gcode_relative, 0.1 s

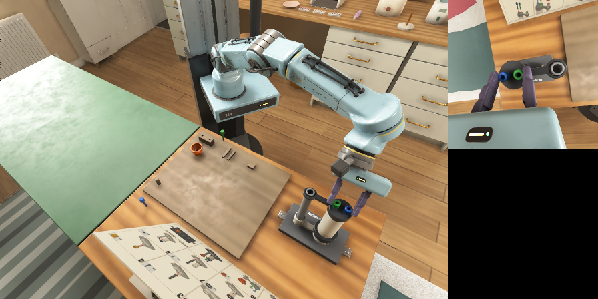R 810 5 206, 39 -53 -75, -81 -59 0, 41. Camera 978 -270 701, -62 14 -77, 31 95 -8

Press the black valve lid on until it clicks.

G91 G1 X-0.2 Y0.1 Z-5.6 A0.0 B0.0 C0.0 S30.9
